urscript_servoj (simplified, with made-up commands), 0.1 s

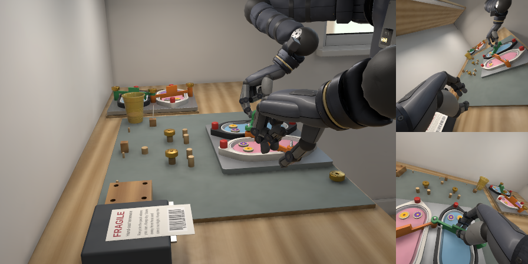R joints 89 31 -107 132 37 -91 135, 449 -61 75, 15 25 -96, 92 -40 4, 0, tips 15 40 124, 23 54 125, 6 54 125, -10 42 56, -22 42 51. L joints 82 80 -90 87 150 -56 -80, 520 370 145, 19 -36 -91, -42 81 -41, 18, tips 14 -30 124, 24 -63 125, 6 -63 125, -10 -40 66, -21 -39 59. Torso joints 635. Base. Camera 682 869 360, -8 -94 -33, -99 10 -3
right: servoj([1.5509, 0.5466, -1.8702, 2.3014, 0.6402, -1.5880, 2.3637])
right: rq_move(255)
right: set_thumb([0.015, 0.040, 0.124])
right: set_index([0.023, 0.054, 0.125])
right: set_middle([0.006, 0.054, 0.125])
right: set_ring([-0.010, 0.042, 0.056])
right: set_little([-0.022, 0.042, 0.051])
left: servoj([1.4246, 1.4028, -1.5695, 1.5156, 2.6154, -0.9786, -1.3985])
left: rq_move(208)
left: set_thumb([0.014, -0.030, 0.124])
left: set_index([0.024, -0.063, 0.125])
left: set_middle([0.006, -0.063, 0.125])
left: set_ring([-0.010, -0.040, 0.066])
left: set_little([-0.021, -0.039, 0.059])
set_torso([0.635])
set_base([0.000, 0.000, 0.0000])

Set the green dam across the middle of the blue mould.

right: servoj([1.5394, 0.5451, -1.8776, 2.2968, 0.6241, -1.5849, 2.3666])
right: set_thumb([0.017, 0.059, 0.116])
right: set_index([0.021, 0.044, 0.121])
right: set_middle([0.006, 0.045, 0.120])
right: set_little([-0.021, 0.041, 0.051])
left: rq_move(209)
left: set_middle([0.005, -0.063, 0.125])
set_base([0.000, 0.000, -0.0002])
